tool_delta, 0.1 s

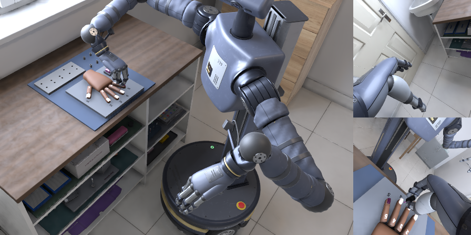R -156 943 1079, 8 99 -14, 87 -14 -46, 6, tips 14 36 125, 23 57 125, 6 57 126, -10 43 56, -22 42 51. L 131 800 472, 0 100 0, 95 0 31, 96, tips 15 12 123, 21 -106 124, 4 -106 125, -13 -107 122, -28 -104 102. Base. Camera 1032, 6 73 69, 100 -8 0

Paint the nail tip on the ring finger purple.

R500500500500500500494t500510497i499495498m500495498r500500500l501500500 L500500500 B500500500
